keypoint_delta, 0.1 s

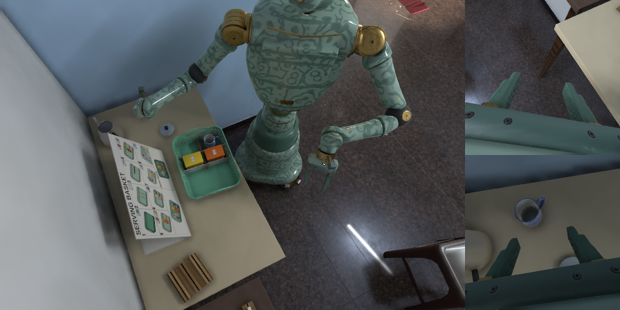R -418 1193 826, -28 82 50, 86 -1 51, 75. L 339 1133 421, -19 77 -61, -96 -1 29, 68. Base. Camera 1310, 0 90 44, 100 0 0

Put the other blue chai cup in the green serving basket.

R456507508511500519523501495 L500500500 B500500500
